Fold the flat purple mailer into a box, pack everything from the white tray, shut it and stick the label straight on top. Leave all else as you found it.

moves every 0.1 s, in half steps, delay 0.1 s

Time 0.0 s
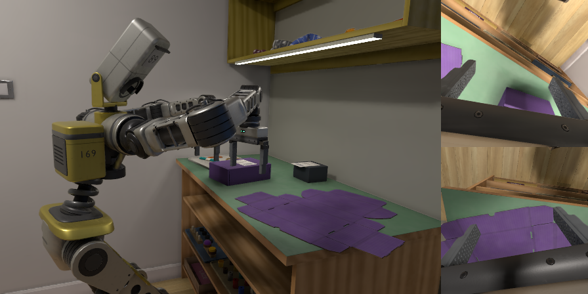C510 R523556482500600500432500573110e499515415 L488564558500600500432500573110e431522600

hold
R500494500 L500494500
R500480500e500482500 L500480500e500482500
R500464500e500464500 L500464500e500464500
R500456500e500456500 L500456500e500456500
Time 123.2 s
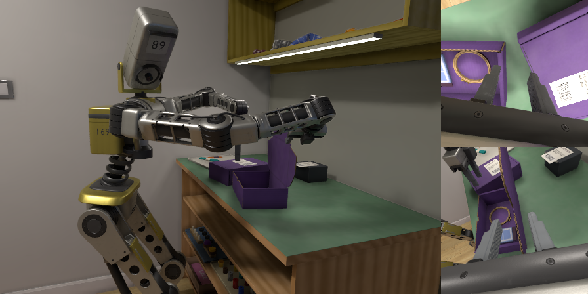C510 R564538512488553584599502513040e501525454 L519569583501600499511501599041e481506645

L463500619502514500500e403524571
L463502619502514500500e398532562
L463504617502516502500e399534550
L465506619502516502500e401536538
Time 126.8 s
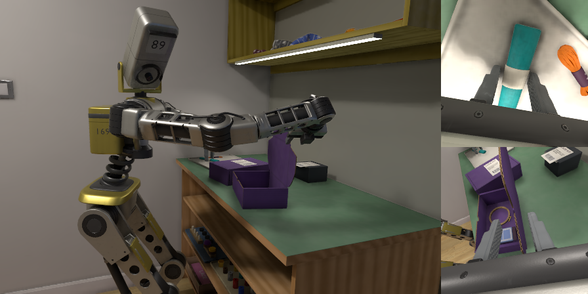C510 R564538512488553584599502512040e501525454 L485598699500600500559500581037e422526667

hold
L500500500500500500496
hold
L500498500500500500496
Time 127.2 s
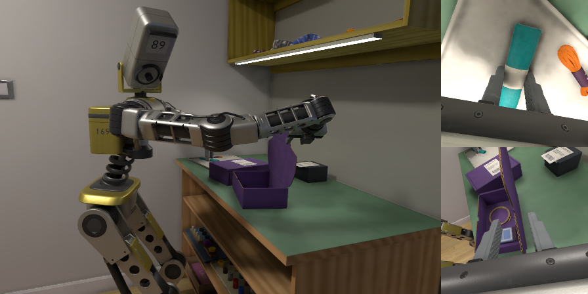C510 R564538512488553584599502512040e501525454 L485598699500600500559500581029e422525667

hold
L500500500500500500496
hold
L500500500500500500496
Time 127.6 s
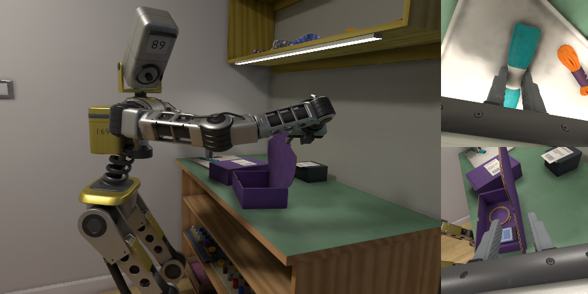C510 R564538512488553584599502512040e501525454 L485597699500600500559500581021e422526667

hold
L500500500500500500496
hold
L500500500500500500496
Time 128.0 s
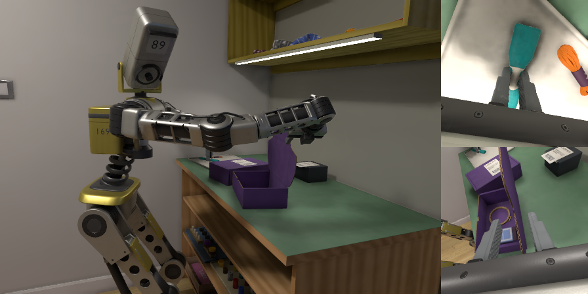C510 R564538512488553584599502512040e501525454 L485597699500600500559500581014e422525667

hold
L500500500500500500497
hold
L500500500500500500497
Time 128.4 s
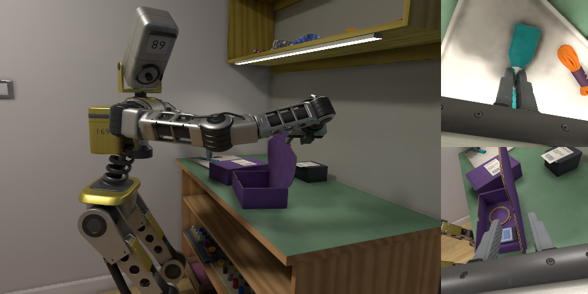C510 R564538512488553584599502512040e501525454 L485597699500600500559500581006e422525667

hold
hold
hold
L500476500
L500448500500500500506
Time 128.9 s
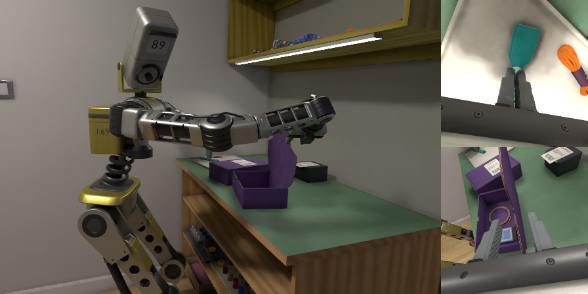C510 R564538512488553584599502512040e501525454 L485597699500600500559500581004e422525667

L500418498e488508498
L501396494e492508498
L510398467500494500500
L518416436498490500500
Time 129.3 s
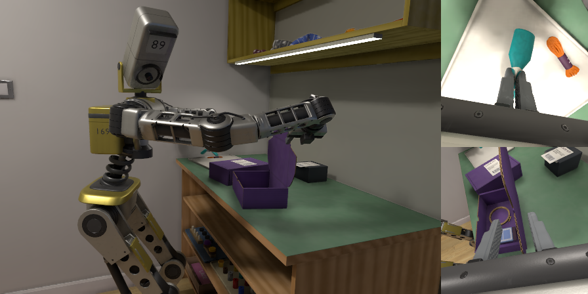C510 R564538512488553584599502512040e501525454 L485580699501600500559500581005e420527667

L528448408498486498500
L534478390498484498500
L535494383496482497500
L535496381497482495500
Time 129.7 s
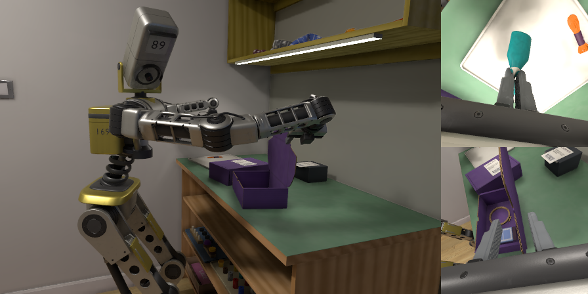C510 R564538512488553584599502512040e501525454 L490568680502600500550499586005e420526667

L536496379497482495500
L536496379495482495500
L536496379497482495500
L536496379496482497500
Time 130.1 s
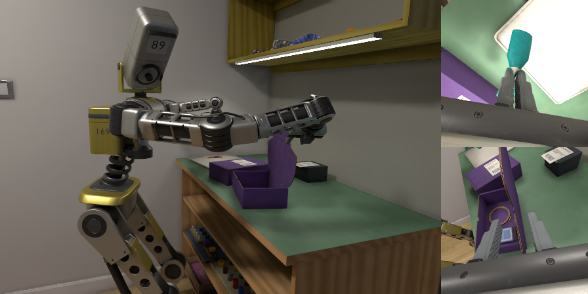C510 R564538512488553584599502512040e501525454 L498566654506600500538498593005e425524667

L538496379496484497500
L537496381497484495500e579464491
L535496381497482495500e585456484
L537496381497482495500
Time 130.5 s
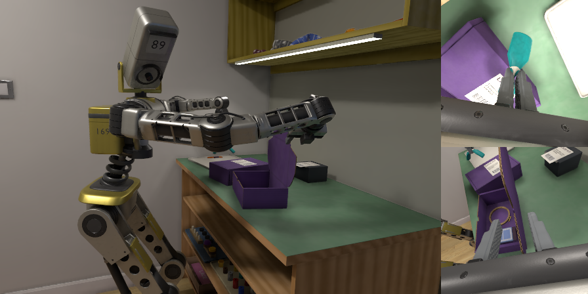C510 R564538512488553584599502513040e501524454 L506565628508600499525498597005e441517667

L541496384497482495500
L545500384497482495500
L549504385497482495500
L554506388497482495500e602468424
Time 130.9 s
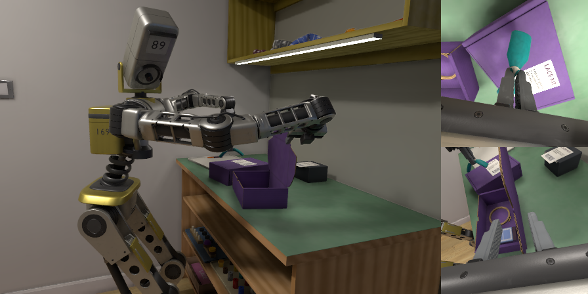C510 R564538512488553584599502512040e501525454 L515565602512599500512499599005e464508658

L560508391499482496500
L562510392499482496500
L562514392499482494500
L560522400499484494500e566500403
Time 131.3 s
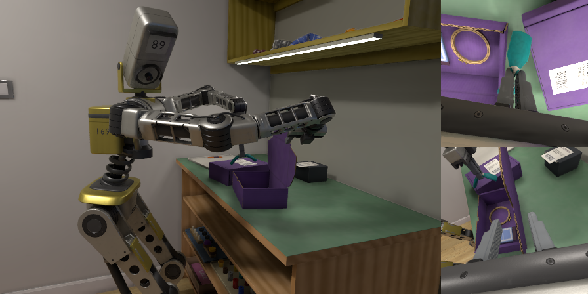C510 R564538512488553584599502512040e501525454 L527566577514599501498499600005e485503640

L542558431499488496500e546520430
L523594464e530540459
L511604488498498498500
L504596499
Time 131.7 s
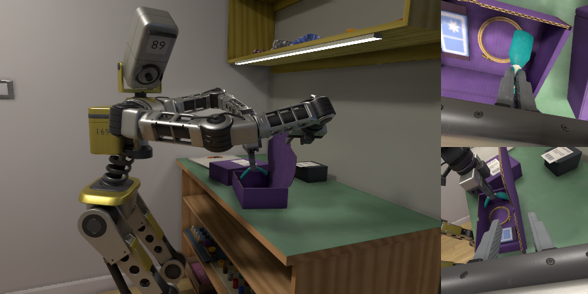C510 R564538512488553584599502512040e501525454 L536579561517599502489499599005e497507623

L502572502
L502544502500500500500
L500520500
L500506500
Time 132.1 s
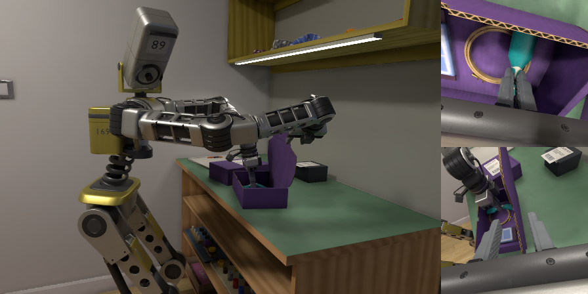C510 R564538512488553584599502512040e501525454 L537595561517598502489500599005e499516622

hold
hold
hold
hold
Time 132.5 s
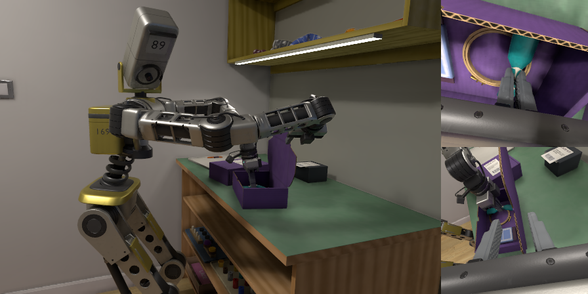C510 R564538512488553584599502512040e501525454 L537595561517598502489500599005e499516621

L500500502
hold
hold
hold
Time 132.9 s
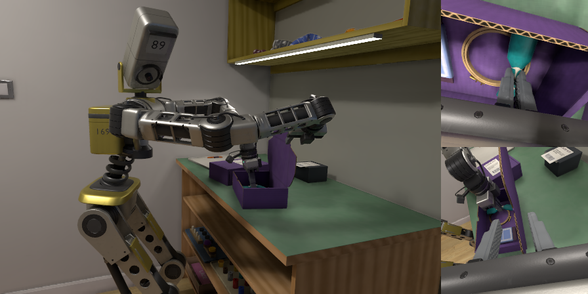C510 R564538512488553584599502512040e501525454 L537595561517598502489500599005e499516622

L500500500500500500530
hold
hold
hold
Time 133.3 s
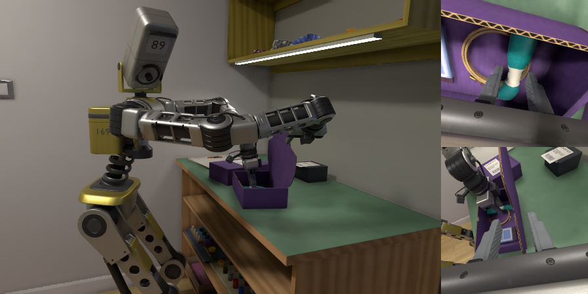C510 R564538512488553584599502512040e501525454 L537595561517598502489500599035e499516622

L500486500
L500462502
L499430504e492462509
L499398506e485442513
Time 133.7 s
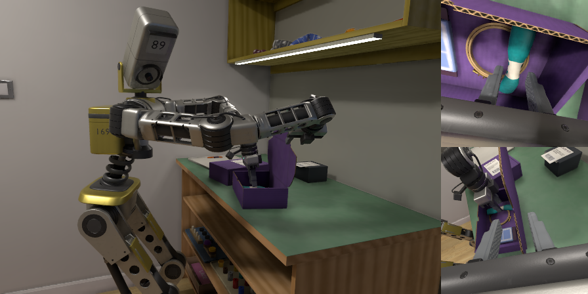C510 R564538512488553584599502512040e501525454 L537590562517598502489500599035e498514622

L488400530500498502500
L466432571501496504500
L452464603501496504500
L445482614501496504500
